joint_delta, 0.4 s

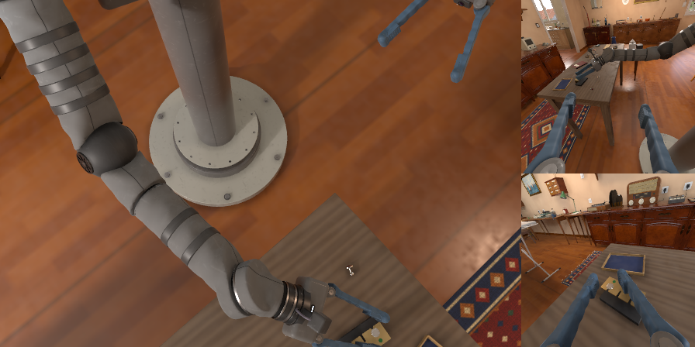R joints 43 2 -33 56 -123 40 -58, 767 74 71, 60 72 -35, 77 -64 0, 38. L joints -23 42 40 131 -98 87 -86, 379 309 229, 50 -77 -39, -87 -43 -25, 124. Camera 651 -96 904, -26 11 -96, 38 92 0

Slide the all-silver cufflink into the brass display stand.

R525581440651337651698532
